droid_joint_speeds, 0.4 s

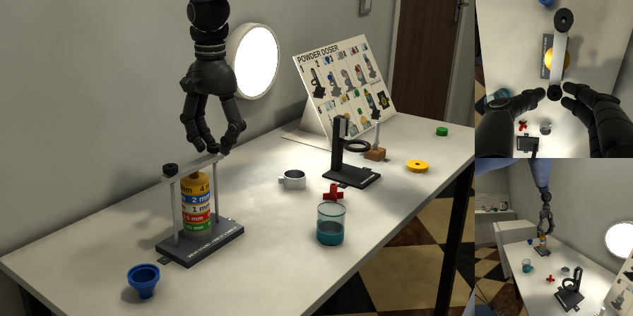R joints 113 22 -106 100 -79 19 157, 758 -34 207, 0 0 -100, 98 17 0, 29, tips 0 -27 176, 15 25 178, -15 25 177. Torso joints 619. Base. Camera -2 564 604, 69 -60 -41, -66 -75 -2

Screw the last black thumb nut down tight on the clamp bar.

[0.09, -0.03, -0.14, 0.01, 0.13, 0.07, -1.76, 0.80, 0.000, 0.001, 0.002, 0.000, 0.000, 0.000, 0.000, 0.000, 0.000, 0.004, 0.000, 0.000, 0.000]
